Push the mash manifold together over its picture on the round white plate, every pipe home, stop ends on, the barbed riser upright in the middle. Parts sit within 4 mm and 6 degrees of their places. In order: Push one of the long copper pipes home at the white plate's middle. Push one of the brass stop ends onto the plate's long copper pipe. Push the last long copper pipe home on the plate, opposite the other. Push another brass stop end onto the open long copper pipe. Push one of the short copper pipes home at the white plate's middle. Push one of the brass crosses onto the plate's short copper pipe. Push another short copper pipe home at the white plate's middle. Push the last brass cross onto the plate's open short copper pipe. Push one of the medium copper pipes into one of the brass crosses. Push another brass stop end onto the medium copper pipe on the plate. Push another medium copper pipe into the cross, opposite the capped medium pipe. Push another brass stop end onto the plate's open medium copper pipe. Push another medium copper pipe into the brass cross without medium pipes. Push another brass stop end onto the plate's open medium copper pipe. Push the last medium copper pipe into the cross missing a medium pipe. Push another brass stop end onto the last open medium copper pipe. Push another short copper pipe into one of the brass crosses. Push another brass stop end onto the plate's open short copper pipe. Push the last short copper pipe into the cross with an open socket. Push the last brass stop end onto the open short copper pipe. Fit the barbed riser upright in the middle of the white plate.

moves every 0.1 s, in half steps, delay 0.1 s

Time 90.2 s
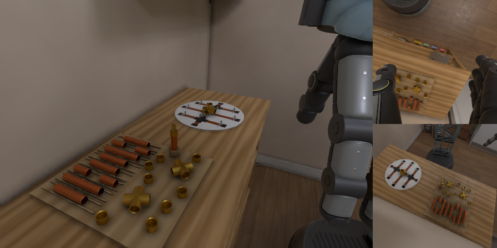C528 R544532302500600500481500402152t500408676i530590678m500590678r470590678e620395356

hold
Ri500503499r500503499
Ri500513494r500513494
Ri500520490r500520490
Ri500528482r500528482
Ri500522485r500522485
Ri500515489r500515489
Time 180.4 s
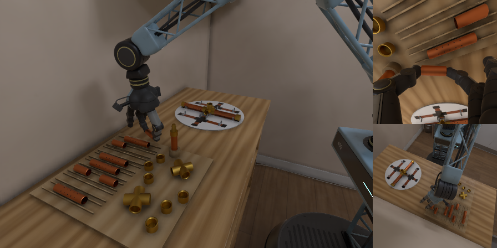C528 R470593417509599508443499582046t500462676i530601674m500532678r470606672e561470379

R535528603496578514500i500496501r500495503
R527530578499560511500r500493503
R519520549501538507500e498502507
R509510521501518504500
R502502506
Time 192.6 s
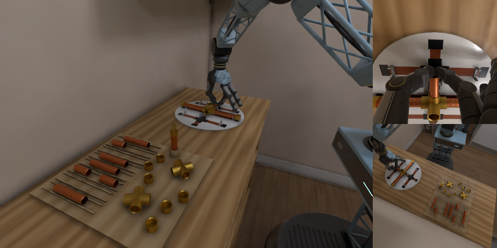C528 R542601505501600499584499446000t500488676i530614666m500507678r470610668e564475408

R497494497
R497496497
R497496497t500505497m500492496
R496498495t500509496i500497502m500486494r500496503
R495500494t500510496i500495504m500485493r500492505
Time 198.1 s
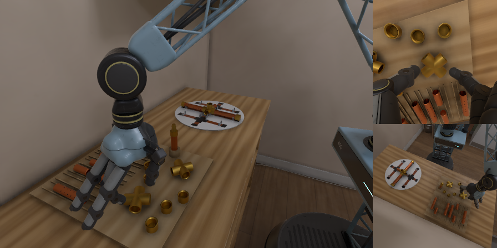C528 R471594345498600498431498427059t500457676i530625657m500540678r470625657e569463369

R500536500
R500530500t500502500m500498500
R500518500t500505500m500494500
R500508500
Rt500505500m500494500
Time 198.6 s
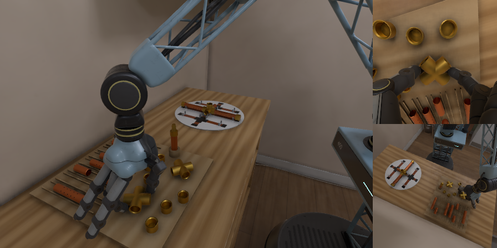C528 R471601346498600498431498427054t500459676i530625657m500537678r470625657e566466369

Rt500505500m500494500
Rt500505500m500499500
Rt500505499i500498502m500490498r500498501
Rt500511497i500493506m500480494r500495504
Rt500516495m500472490r500493506
Rt500516495i500493506m500474491r500492506
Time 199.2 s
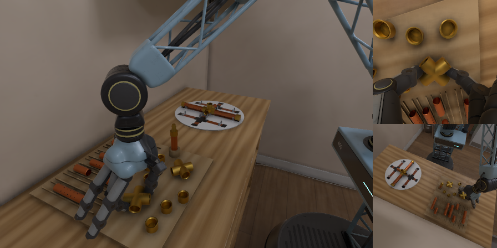C528 R471601346498600498431498428045t500464676i530623658m500532678r470622659e565466369

Rt500518495i500492506m500473491r500492506
R502496499i500492506r500492506
R502488499i500492506r500492505
R501464502i500492505r500492505
R501440502r500492505
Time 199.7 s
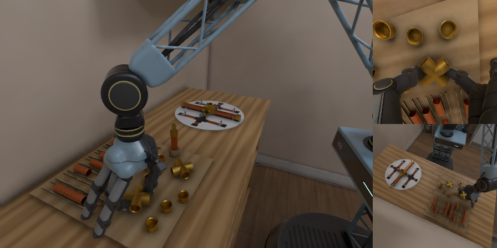C528 R471600345498600498431498427043t500464675i530611668m500531678r470609668e567465369

R501418502i500497502r500492505
R500408500i500495502r500492505
R498402501i500495503r500492504
R501404502i500497502r500495502
R505406509500504500500i500496502r500497501
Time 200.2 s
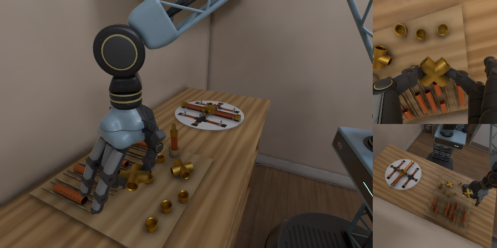C528 R471580346498600498431497428043t500464675i530602673m500531678r470599675e574459370

R512412521500508500500i500498501r500498501
R522430549500518500500
R533454576499528498500i500499500
R545478600499536498500
R551492611499542498500
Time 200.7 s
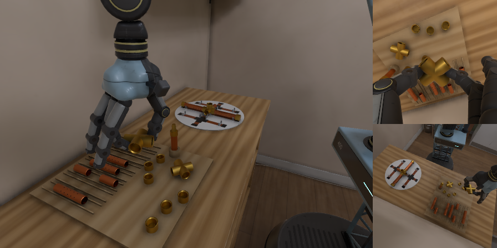C528 R475561355497600498423497436043t500464675i530600675m500531678r470595676e585451373

R550498613500544500500i500497501
R549500615502542499500
R550498613502542499500i500497501
R552498612500542500500
R552498615500544500500
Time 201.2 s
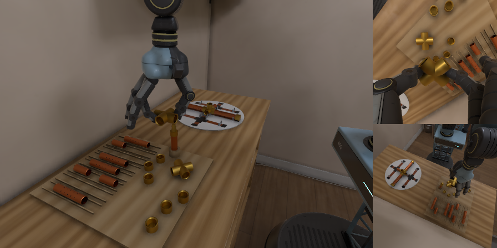C528 R490560387497600499404497473043t500464675i530595676m500531678r470595676e599444380

R552498615499544498500
R549500612500542497500
R550500613502542499500
R550498613502542499500
R550498613500542500500
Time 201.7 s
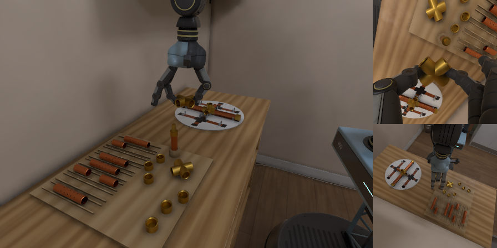C528 R502560413497600500400497508043t500464675i530595676m500531678r470595676e605442384

R550500613500542500500
R550500613502542499500
R552498612502542499500
R550498613502542499500
R550498613500544500500
